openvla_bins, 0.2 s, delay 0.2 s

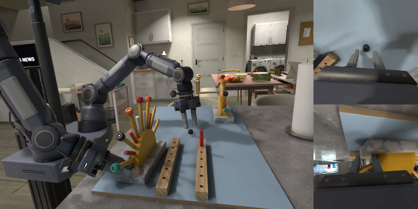R -86 183 549, 88 44 19, -8 -25 96, 30. L 149 90 856, 16 98 10, 86 -18 48, 38. Base. Camera 361, -7 -97 -25

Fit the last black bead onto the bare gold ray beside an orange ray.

128 128 128 128 128 128 71 129 129 128 128 128 128 88 128 128 128
